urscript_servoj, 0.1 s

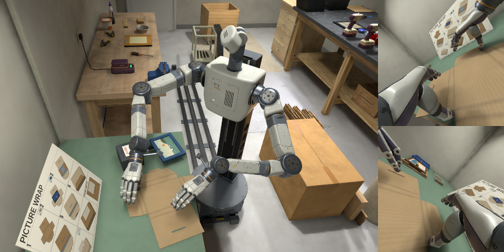R joints 83 25 -100 68 48 -17 45, 765 -48 918, 37 23 -90, 77 46 44, 96, tips 14 -9 123, 21 106 124, 4 106 125, -13 107 122, -28 104 102. L joints 51 42 -59 103 21 -49 48, 662 141 919, 42 -12 -90, -86 25 -44, 96, tips 17 7 123, 21 -106 124, 4 -106 125, -13 -107 122, -28 -104 102. Torso joints 669. Camera 1206 523 1900, -63 -43 -64, -59 81 4
servoj([1.4474, 0.4430, -1.7427, 1.1940, 0.8443, -0.3047, 0.7845]) # right
rq_move(0) # right
set_thumb([0.014, -0.009, 0.123]) # right
set_index([0.021, 0.106, 0.124]) # right
set_middle([0.004, 0.106, 0.125]) # right
set_ring([-0.013, 0.107, 0.122]) # right
set_little([-0.028, 0.104, 0.102]) # right
servoj([0.8833, 0.7356, -1.0212, 1.7995, 0.3615, -0.8566, 0.8410]) # left
rq_move(0) # left
set_thumb([0.017, 0.007, 0.123]) # left
set_index([0.021, -0.106, 0.124]) # left
set_middle([0.004, -0.106, 0.125]) # left
set_ring([-0.013, -0.107, 0.122]) # left
set_little([-0.028, -0.104, 0.102]) # left
set_torso([0.669])

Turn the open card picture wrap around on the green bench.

servoj([1.5561, 0.3056, -2.0047, 1.0139, 1.2100, -0.0986, 0.6220]) # right
set_thumb([0.016, -0.008, 0.123]) # right
servoj([0.8206, 0.7134, -0.9980, 1.9151, 0.2272, -1.0153, 0.9519]) # left
set_thumb([0.016, 0.010, 0.123]) # left
